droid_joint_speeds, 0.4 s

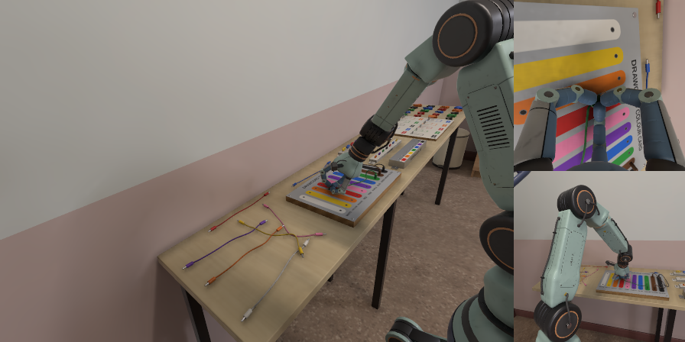R joints 30 8 122 64 33 -42, 455 -140 30, 49 19 -85, 71 -66 26, 6, tips 0 -13 130, 9 5 128, -9 5 128. Torso joints 87. Base. Camera 53 584 495, 66 -62 -42, -72 -69 -9

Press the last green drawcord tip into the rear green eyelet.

[0.00, 0.02, -0.01, 0.00, -0.01, -0.01, 0.85, 0.000, -0.010, 0.006, 0.012, 0.008, 0.009, -0.020, 0.010, 0.013, 0.000, 0.000, 0.000, 0.000]
